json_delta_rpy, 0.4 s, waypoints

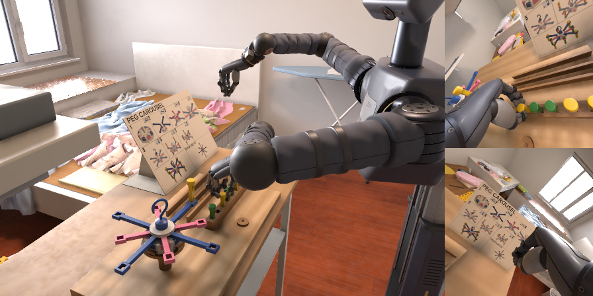R 546 -306 1147, 14 -2 -99, 98 -16 14, 0, tips 14 39 123, 21 48 125, 4 50 125, -12 51 122, -28 53 109. L 494 45 938, 0 0 -100, -98 -18 0, 14, tips 15 -31 124, 24 -60 126, 6 -61 125, -10 -40 63, -21 -40 57. Base. Camera 328 914 1486, 17 -89 -41, -98 -19 0

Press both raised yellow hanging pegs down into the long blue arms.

{"right": {"thumb": {"thumb_x": 0.7, "thumb_y": 3.6, "thumb_z": -0.1}, "index": {"index_x": 1.1, "index_y": 2.7, "index_z": -0.1}, "middle": {"middle_x": 0.0, "middle_y": 0.2, "middle_z": 0.4}, "ring": {"ring_x": 0.0, "ring_y": 0.8, "ring_z": 0.0}, "little": {"little_x": 0.2, "little_y": 0.8, "little_z": 0.4}}, "left": {"position": {"x": 0.0, "y": 0.0, "z": 30.0}, "rotation": {"roll": 0.3, "pitch": -0.1, "yaw": 0.1}, "grip": 0.00, "thumb": {"thumb_x": 0.8, "thumb_y": -8.9, "thumb_z": -2.7}, "index": {"index_x": -1.0, "index_y": 5.0, "index_z": -2.0}, "middle": {"middle_x": -0.4, "middle_y": 4.5, "middle_z": -2.2}, "ring": {"ring_x": 0.1, "ring_y": 0.1, "ring_z": -5.0}, "little": {"little_x": 0.6, "little_y": -1.0, "little_z": -3.9}}, "base": {"forward": -0.1, "left": 0.0, "turn_left": 0.0}}
